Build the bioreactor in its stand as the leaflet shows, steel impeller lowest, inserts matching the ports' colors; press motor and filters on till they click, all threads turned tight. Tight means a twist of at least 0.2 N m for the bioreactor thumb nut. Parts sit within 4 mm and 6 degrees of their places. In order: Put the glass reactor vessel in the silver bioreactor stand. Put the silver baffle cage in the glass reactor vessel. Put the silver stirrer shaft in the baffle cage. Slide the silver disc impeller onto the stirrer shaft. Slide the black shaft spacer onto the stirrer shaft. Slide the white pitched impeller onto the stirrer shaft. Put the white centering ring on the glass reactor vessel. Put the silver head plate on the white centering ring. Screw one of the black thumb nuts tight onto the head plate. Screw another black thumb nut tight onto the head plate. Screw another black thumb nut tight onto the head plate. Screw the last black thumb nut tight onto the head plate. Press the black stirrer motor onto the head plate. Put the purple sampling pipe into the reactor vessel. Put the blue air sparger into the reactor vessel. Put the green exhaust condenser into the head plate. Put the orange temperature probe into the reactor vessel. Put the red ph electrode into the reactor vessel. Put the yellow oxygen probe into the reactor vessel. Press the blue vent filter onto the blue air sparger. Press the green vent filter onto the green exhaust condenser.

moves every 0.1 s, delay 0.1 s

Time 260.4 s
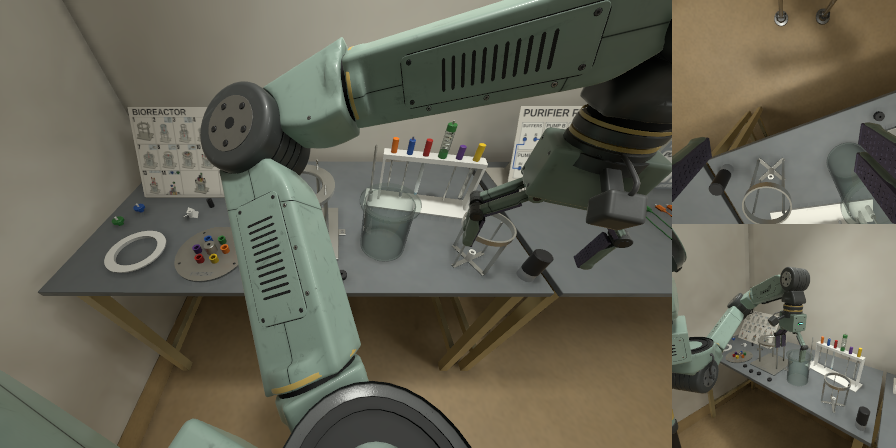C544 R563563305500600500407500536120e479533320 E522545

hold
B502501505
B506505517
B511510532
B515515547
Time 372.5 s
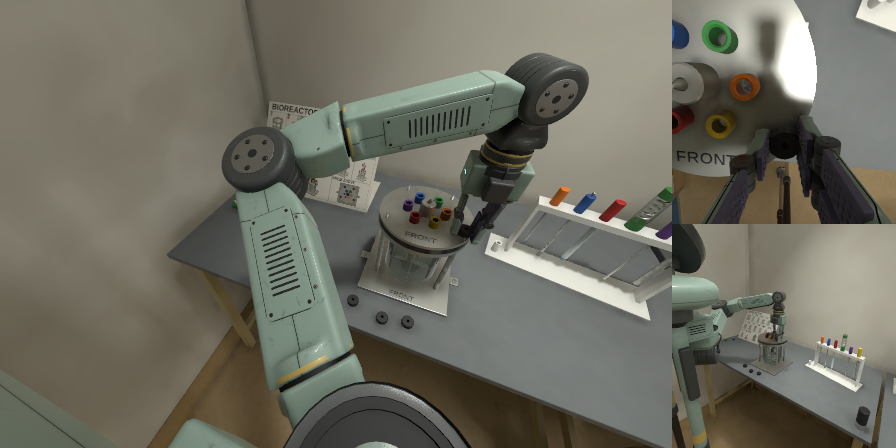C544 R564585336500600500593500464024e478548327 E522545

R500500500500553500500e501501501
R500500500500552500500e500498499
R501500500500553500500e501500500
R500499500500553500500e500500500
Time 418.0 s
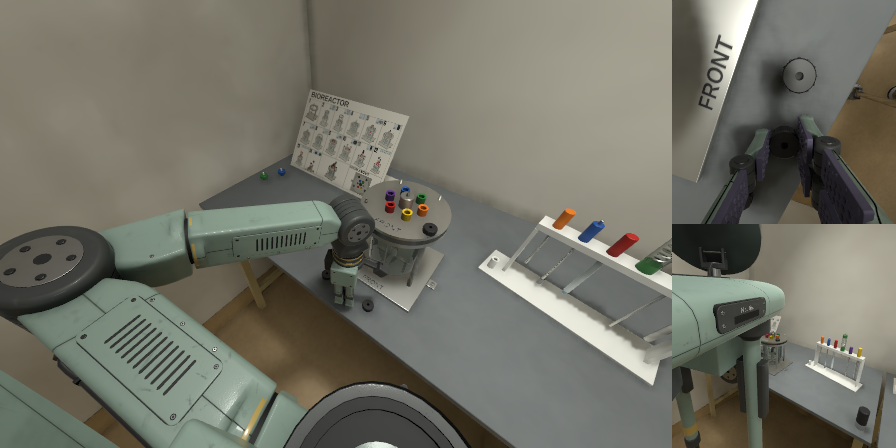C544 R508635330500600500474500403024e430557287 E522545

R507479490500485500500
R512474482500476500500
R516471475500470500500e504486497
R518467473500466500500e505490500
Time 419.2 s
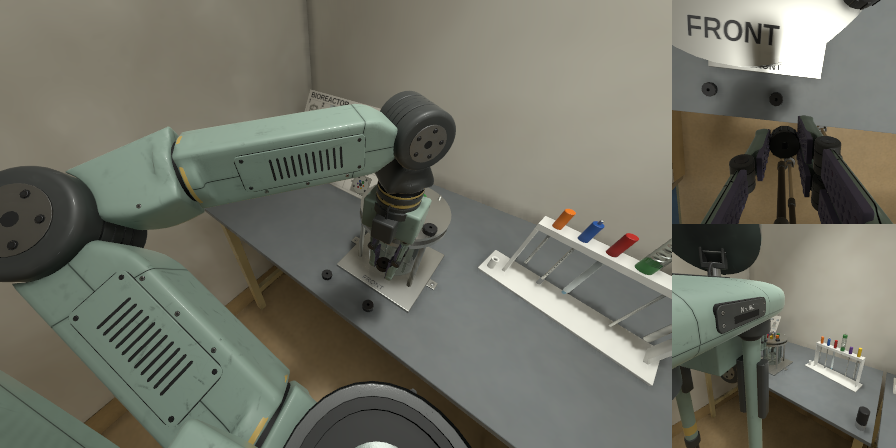C544 R524589322500600500588500452024e439541292 E522545

R515466526500466500500e522491522
R515473533500466500500e523490520
R514478539500465500500e525491520
R513483543501465500500e525493520
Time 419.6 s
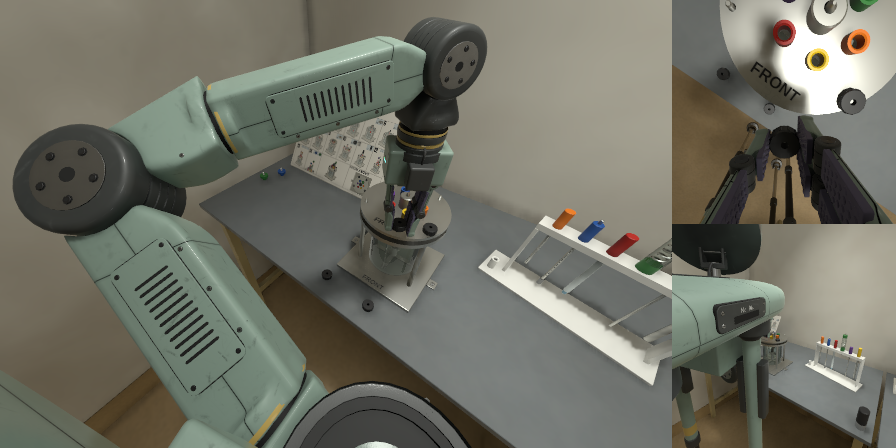C544 R530576332500600500600500496024e448536300 E522545

R512487546501464500500e525498522
R511491547501464500500e526500522
R511494547501465500500e527496518
R510497548501465500500e527499519
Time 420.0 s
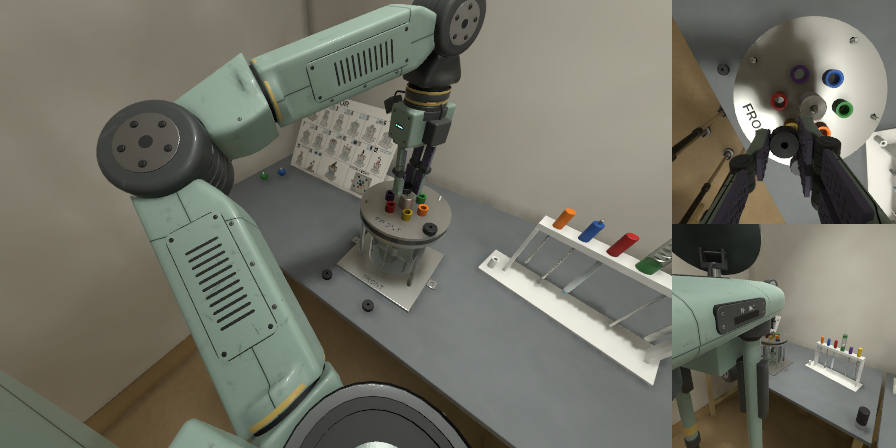C544 R536570354500600499584500554024e459534309 E522545

R510501547501465500500e527505521
R509507544501466500500e526505518
R508513540501468501500e524504514
R506518531502473501500
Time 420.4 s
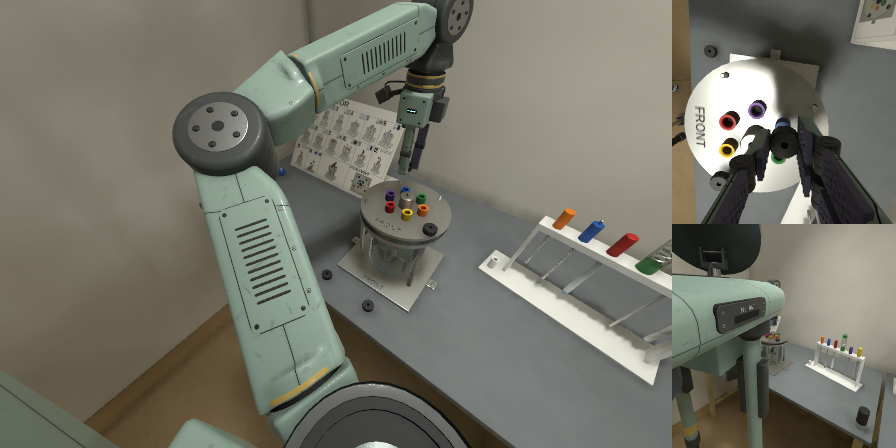C544 R540571373500600499547501588024e472535318 E522545

R504523522501476500500
R502520512501483499500
R500514505501489500500
R500507501
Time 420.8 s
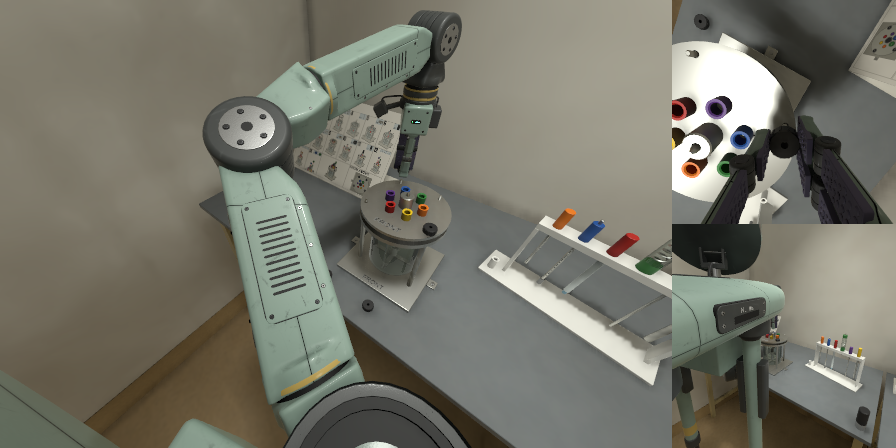C544 R541579381500600500517500598024e477537321 E522545

hold
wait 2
R500501500
R500502500
R500504500
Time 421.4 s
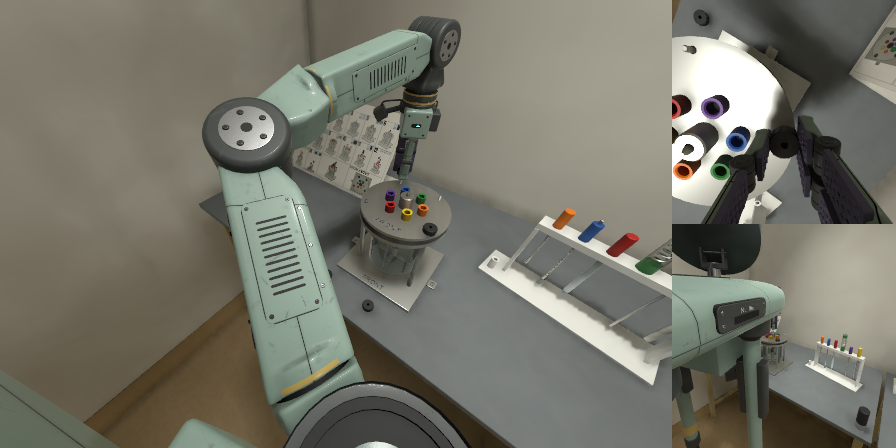C544 R541580381500600500515500599024e476538321 E522545

R500505500500500499500
R500505500
R500505500
R500505500
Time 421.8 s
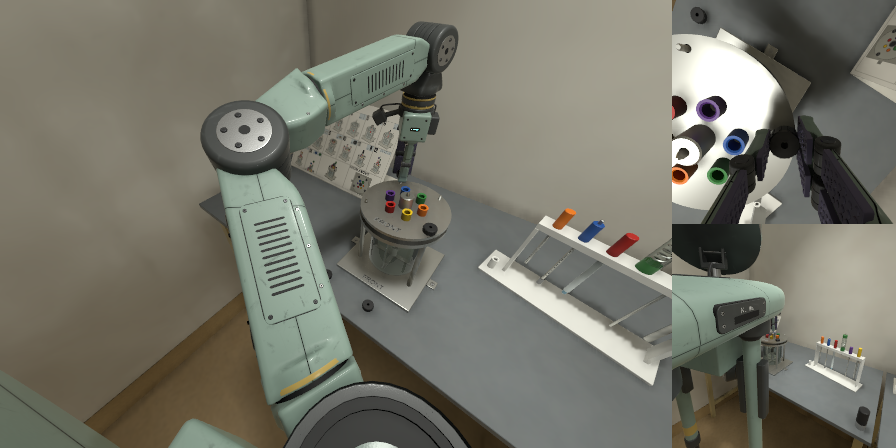C544 R541582381501600500515500599024e475539321 E522545

R500505500
R499505500
R499506501
R500504501
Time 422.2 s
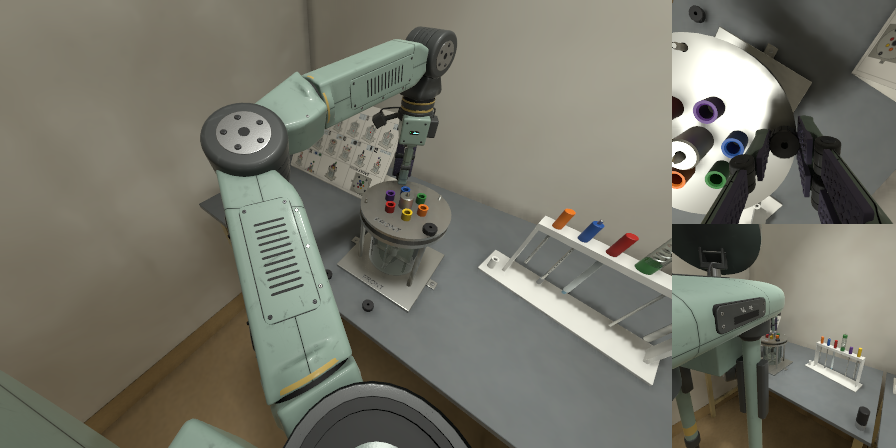C544 R541584381501600500515500599024e475539322 E522545

hold
hold
R500501501500521500500
R500501501500543500500
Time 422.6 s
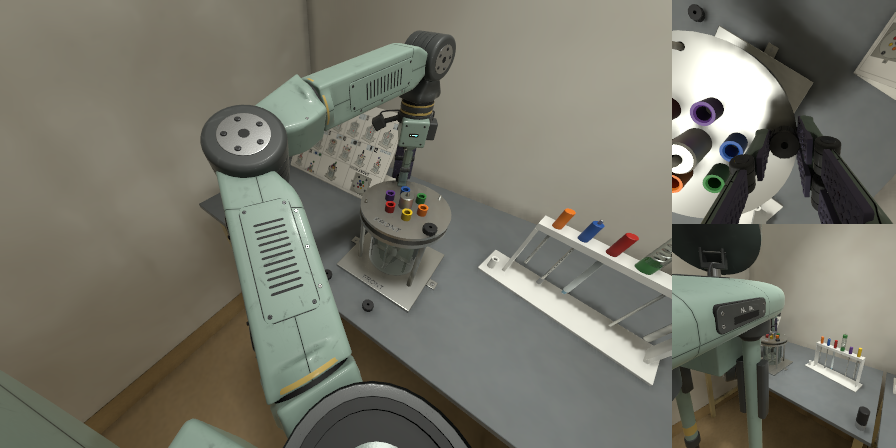C544 R541585381501600500515500599024e475540322 E522545

R500501501501552500500
R500501501501553500500
R500501501500552500500
R500501501500553500500
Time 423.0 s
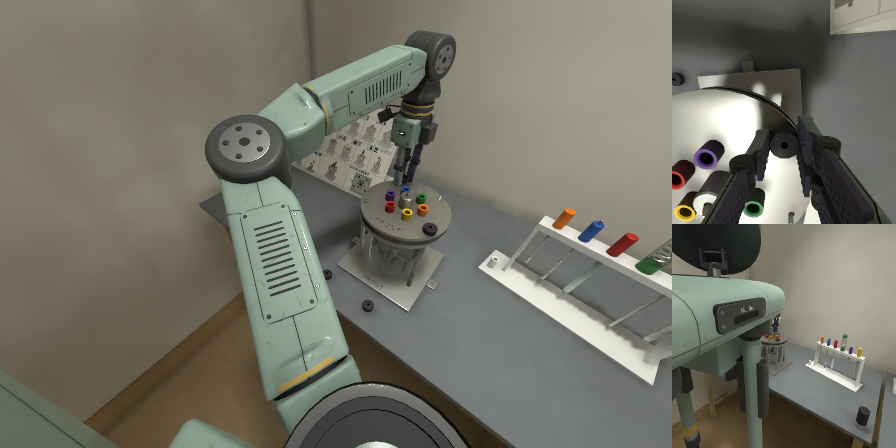C544 R541585381500600500575500566024e475544324 E522545

R500501501501552499500
R500501501501553499500
R500501501500552500500
R500501501500552500500
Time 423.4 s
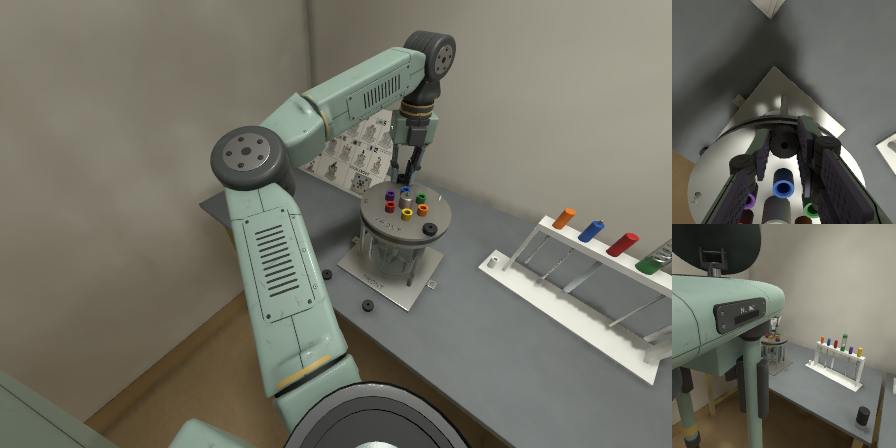C544 R541585381500600500600500493024e474548325 E522545

R500501501501552499500e499501500
R500501501501552499500
R500501501500552500500
R500501500500553500500
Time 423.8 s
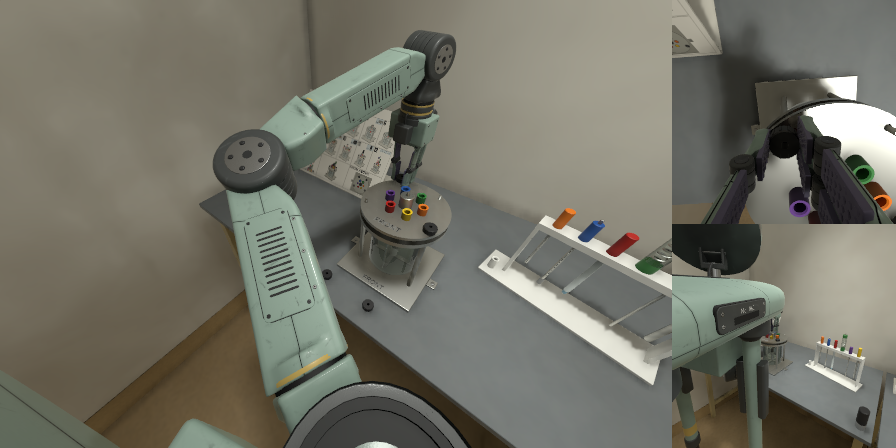C544 R541585381501600500566500425024e475549326 E522545

R500501500500552500500e499495498
R499501500500552500500
R499501500500552500500
R499501500500552500500e500503501
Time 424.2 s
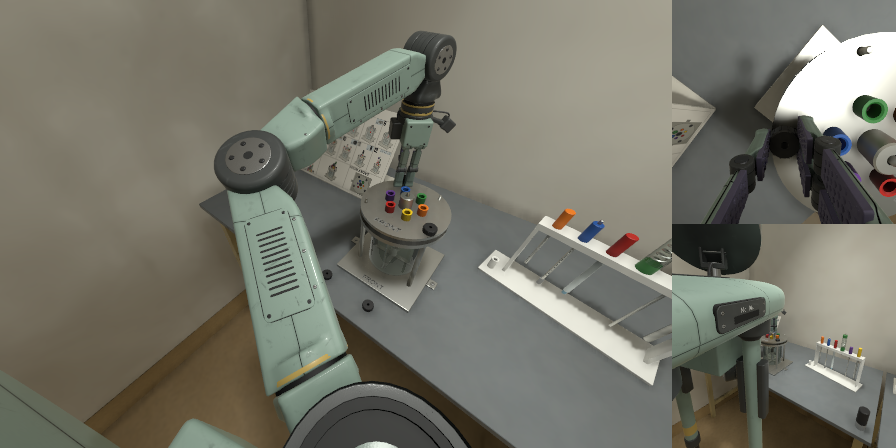C544 R542585381500600500493500400024e475550326 E522545

R499501500500551500500e499494497
R499501500500551500500
R499501501500551500500
R499501501500552499500e499504501
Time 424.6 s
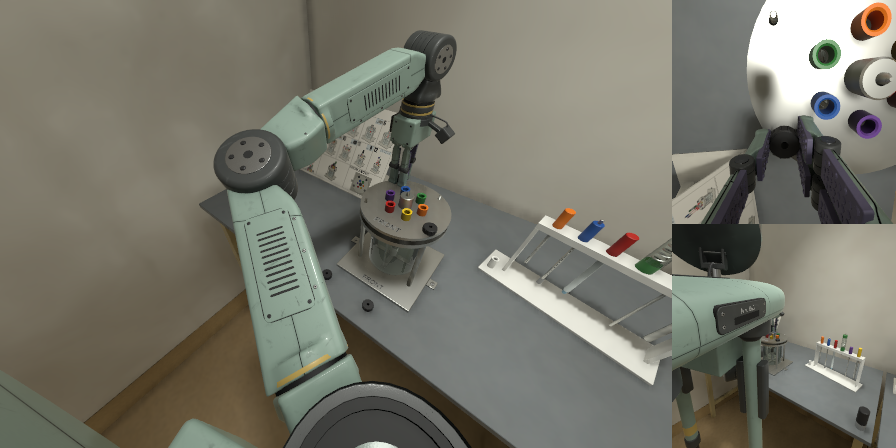C544 R542585381500600500424500435024e475549326 E522545

R499501501501553499500e498495498
R499500501501553500500
R499500501501551500500
R499500501500548500510
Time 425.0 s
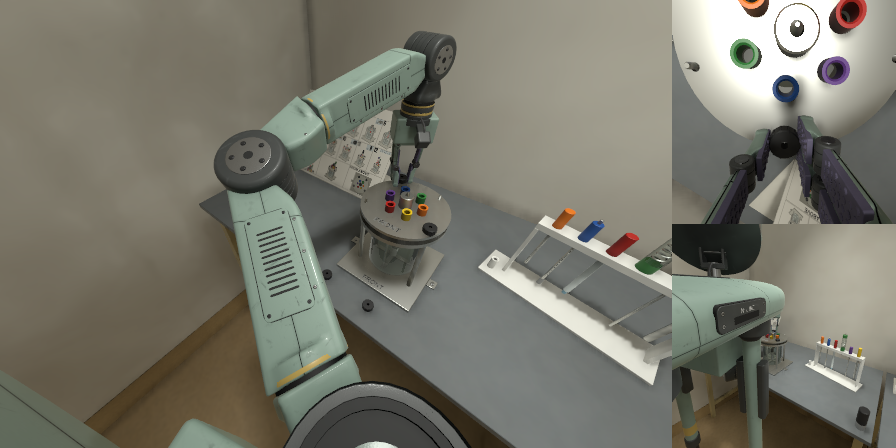C544 R542585381500600500400500498024e475549326 E522545

R499500501500532500509
R499500501501514499500
hold
hold
